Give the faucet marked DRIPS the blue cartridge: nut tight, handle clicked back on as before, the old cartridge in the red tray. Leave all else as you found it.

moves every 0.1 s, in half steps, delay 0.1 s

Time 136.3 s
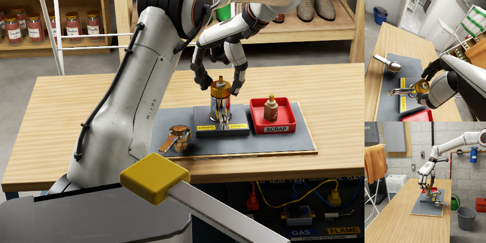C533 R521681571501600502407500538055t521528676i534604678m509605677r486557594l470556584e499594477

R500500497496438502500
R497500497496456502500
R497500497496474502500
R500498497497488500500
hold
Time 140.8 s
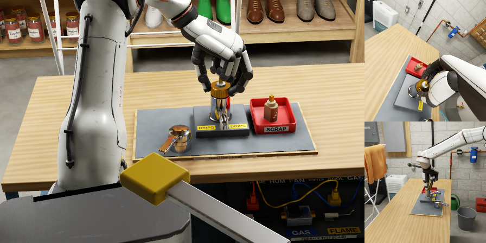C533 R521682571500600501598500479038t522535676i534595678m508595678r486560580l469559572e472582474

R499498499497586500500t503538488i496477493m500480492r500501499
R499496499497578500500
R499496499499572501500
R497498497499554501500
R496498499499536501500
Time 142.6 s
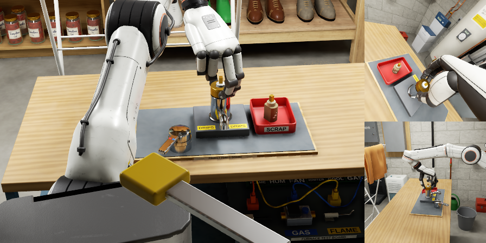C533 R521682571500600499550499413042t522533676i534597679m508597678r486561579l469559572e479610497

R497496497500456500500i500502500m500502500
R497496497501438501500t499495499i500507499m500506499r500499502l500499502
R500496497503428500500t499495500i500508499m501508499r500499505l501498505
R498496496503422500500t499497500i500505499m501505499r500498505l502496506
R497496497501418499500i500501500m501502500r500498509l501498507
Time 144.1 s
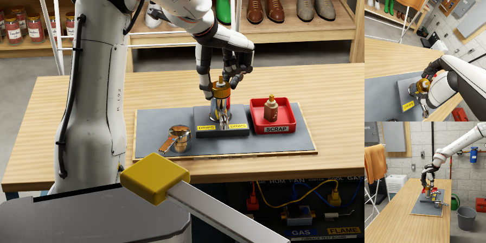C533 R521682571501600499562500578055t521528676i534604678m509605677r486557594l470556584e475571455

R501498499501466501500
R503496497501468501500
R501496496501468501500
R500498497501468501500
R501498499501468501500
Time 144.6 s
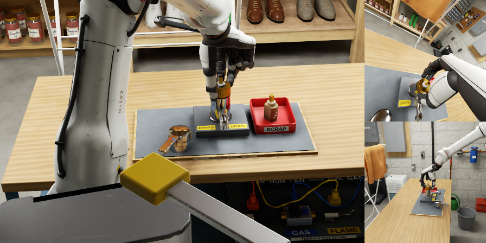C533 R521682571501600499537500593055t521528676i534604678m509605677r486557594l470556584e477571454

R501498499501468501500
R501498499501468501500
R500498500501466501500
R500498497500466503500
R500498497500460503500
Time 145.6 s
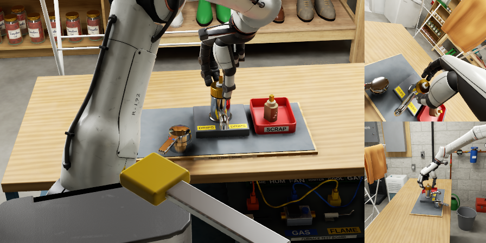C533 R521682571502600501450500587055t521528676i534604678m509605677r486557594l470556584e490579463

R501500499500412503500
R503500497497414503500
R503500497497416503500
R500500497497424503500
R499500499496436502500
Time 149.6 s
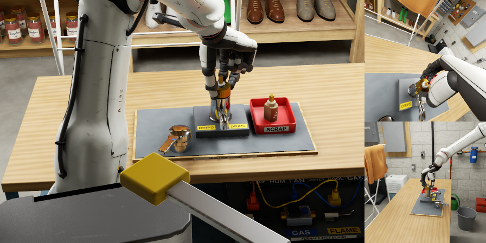C533 R522682571499600500560500580038t521535676i534595678m509595677r485561579l469560572e475571454

R497496497499536499500
R497496497497542497500
R497496497497552497500
R497496497499558499500
R497496497499552499500
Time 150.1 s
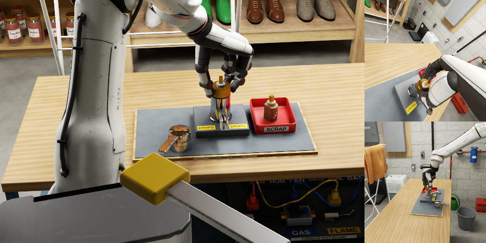C533 R522682571500600500585500552038t521535676i534595678m509595677r485561579l469560572e473572458

R497496497499542499500
R497496497499536499500
R497496497499534499500
R497496497499532499500
R496496499497532500500
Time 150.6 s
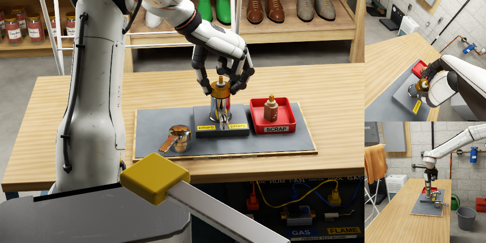C533 R522682571500600500599500514038t522535676i534595678m509595677r485561579l469560572e472577467

R497496500499532501500
R499496499500532500500
R497494497499532499500
R496496499499532499500
R497496500500532500500
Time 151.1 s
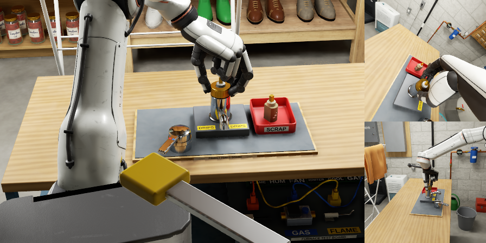C533 R521682571500600500599500484038t522535676i534595678m509595677r485561579l469560572e472583475

R499494499500532500500
R499494499499532501500
R499496499499534501500
R499494499500532500500
R497494500500532500500
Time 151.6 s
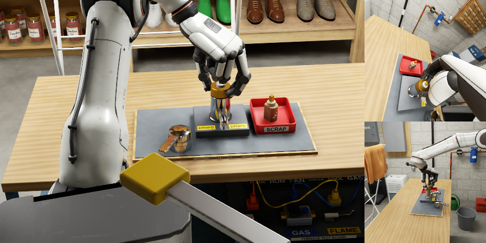C533 R521682571500600500589500454038t521535676i534595678m509595677r485561579l469560572e473590483

R497494500500532500500
R499494499500532500500t507541486
R499494499500532500500
R499494499499534501500
R499494499499534501500
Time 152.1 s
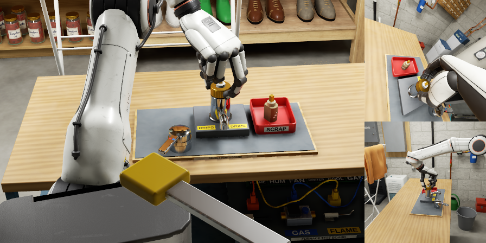C533 R521682571500600500571500430038t521535676i535594678m509595678r485561579l469560572e476599491

R499494499500532500500
R497494497500532500500
R497494497500530500500
Rt511541486
hold
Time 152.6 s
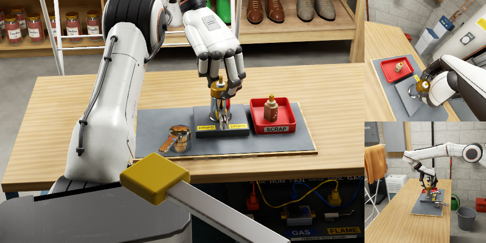C533 R522682571500600499553499415038t518535676i535594678m510596678r485561579l469560572e479608496

hold
R497498497500500500500
Rt513541486i495478493m498477491
hold
hold
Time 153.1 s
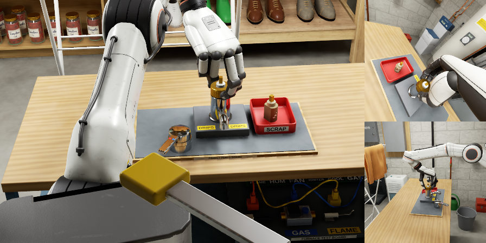C533 R522682571500600499554499416038t518535676i534594678m509596678r485561579l469560572e478608496

R497496497500504500500t510530492i497484496m499484494
R496494496501506501500t503509499i499495499m500495499
Rt500499500i501500500m501500500
Rt500499500i500501500m500501500
Rt501499499i500502499m500501499
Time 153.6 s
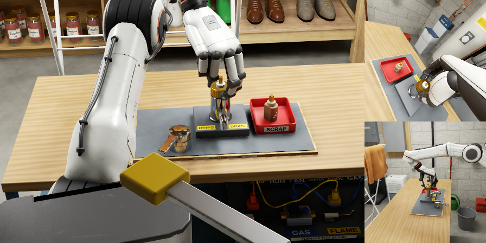C533 R522682571500600500553500415043t518533676i535596678m510598679r485561579l469560572e479608496

R497496497500502500500t500498499i499502499m500502499
Rt501494500i499505500m500505500r501499502l500499502
Rt502490501i499512500m500512500r501498506l500498505
R500488497t502487501i499517500m500515500r501495507l501496506
R498478496t502486501i500516500m500515500r500498508l500499505
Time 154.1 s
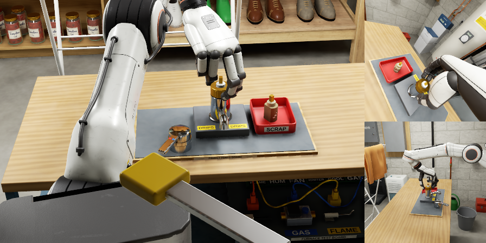C533 R521682571500600500552500415060t520525676i534607678m509607678r486559583l468558576e479609496

R494470492500498500500l500501505
R487472488500492500500t501495500r499501505l501501504
R474488475500484500500l501500502
R459508464500478500500r500500503l501499502
R448520453500472500500
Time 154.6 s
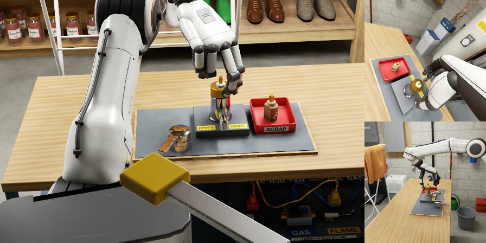C533 R516678567499600500561500421084t521514677i534619678m509619678r486558592l469557582e475597489

R442526448500466500500
R438528444500464500500r500500501l500499501
R433528442499464499500
R441526446499468499500l501499501
R454526456499474501500
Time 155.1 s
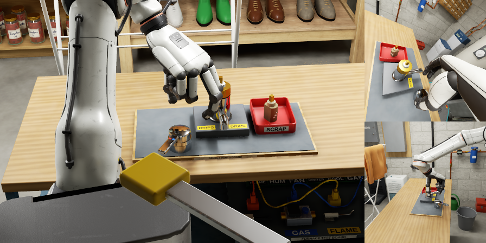C533 R501685554500600500582500442084t521514677i534619678m509619678r486557594l469556584e467582475

R471524470499482501500
R485520486
R494514494499498501500
R501506499
hold
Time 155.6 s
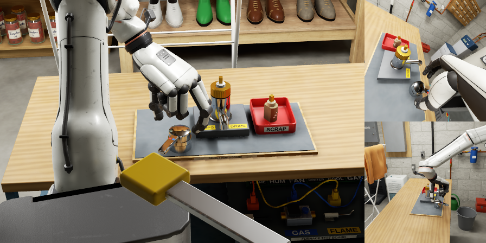C533 R495691549500600500588500452084t521514677i534619678m509619678r486557594l470555584e463578469

hold
R500498497
hold
hold
R501498499
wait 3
R500512497t500505500i500495500m500495500
R500530497
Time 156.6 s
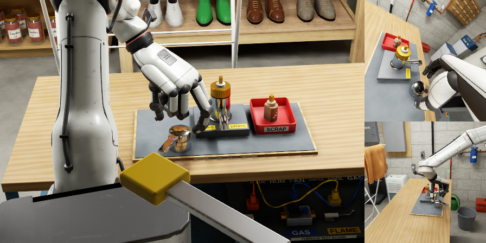C533 R496691549500600500588500452084t521514677i534619678m509619678r486557594l470555584e463578469

R500546497t500505500i500495500m500495500
R500552497t500504500i500495500m500495500
R500542497t500504500i500495500m500495500
R500526497t500504500i500495500m500494500
R500510497t500504500i500495500m500494500
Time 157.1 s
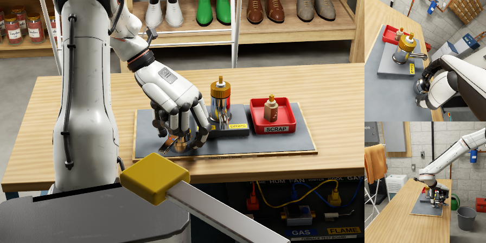C533 R496703549500600499588500452066t521522677i534610678m509609678r486557594l470555584e463582475

Rt500504500i500495500m500494500
Rt500504500i500495500m500494500
Rt500504500i500495500m500494500
Rt500504500i500495500m500494500
Rt500504500i500495500m500499500
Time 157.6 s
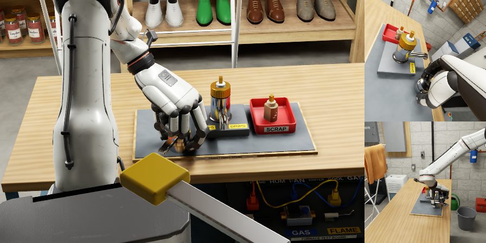C533 R496704549500600499588500452052t522527677i534602678m509600678r486557594l470555584e463582475

Rt500499500i500495500
Rt500501500i499500500m500498499
Rt501518497i499493498m499490497r500500498l500500498
Rt503535491i498486496m499483494r500500496l500500496
Rt504545486i498479494m499478492r500500496l501500496
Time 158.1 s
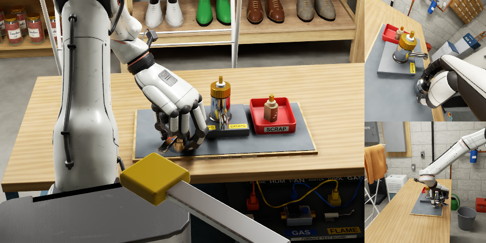C533 R496704549500600499588500452048t522530676i533599678m509598678r486557592l470555582e463582475

Rr500500496l501501496
Rt503543486i498478494m499478492r500500496l501501496
Rr500500496
Rr499501496l500501497
R500486497t504543486i497478494r499501496l500501497
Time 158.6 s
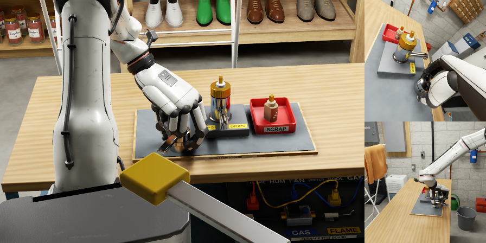C533 R496704549500600499588500452046t521531676i534599678m508598678r486557585l470557577e463582475

R501468499
R501442499r500501496l500501497
R506418503500496500500
R517402514500490500500
R533396526500482500500r500502499l500501499
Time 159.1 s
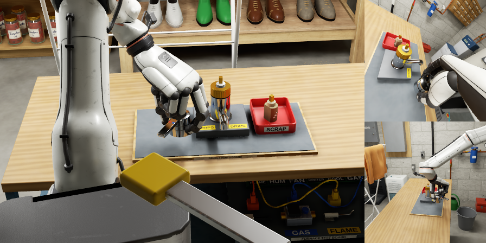C533 R497687550500600500589500455046t521531676i534599678m508598678r486558581l469558573e464577468

R549406541500470500500
R564416552500462500500
R572426558499460499500m500478492r499502499
R569434558501460499500
R559448548501464499500
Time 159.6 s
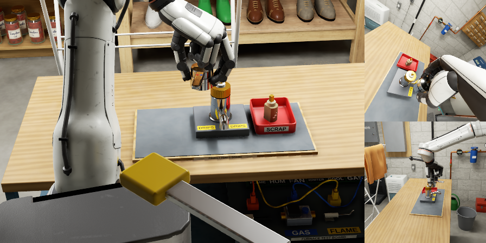C533 R514665564499600498599500487046t521531676i534599678m509598678r486561579l469559572e468575465

R548462537503472500500
R533494526504482498500
R519520515503488497500
R506532506
R501526501
